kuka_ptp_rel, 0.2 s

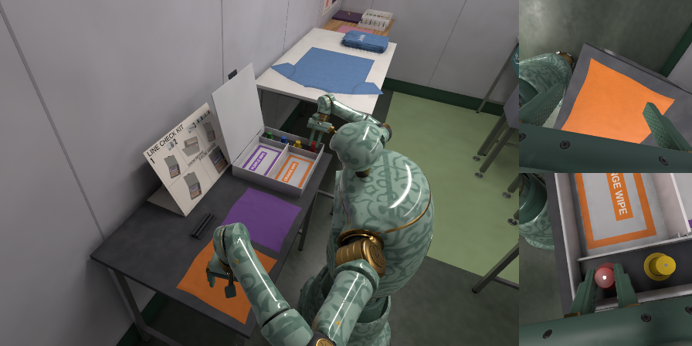R joints 133 122 -104 105 -116 128 -134, 283 -526 866, 10 49 -87, 98 -19 1, 23. L joints 143 72 -113 120 147 -119 -3, 437 342 957, -2 1 -100, 100 0 -2, 110. Torso joints 186. Base. Camera 315 759 1765, 13 -74 -66, -97 -22 6

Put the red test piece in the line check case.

R: PTP_REL {A1 2.12, A2 0.77, A3 -3.10, A4 -0.28, A5 -1.08, A6 -1.12, A7 -0.28}
R: GRIP(0.5)
L: PTP_REL {A1 0.12, A2 -0.05, A3 0.01, A4 -0.03, A5 0.13, A6 -0.09, A7 0.07}
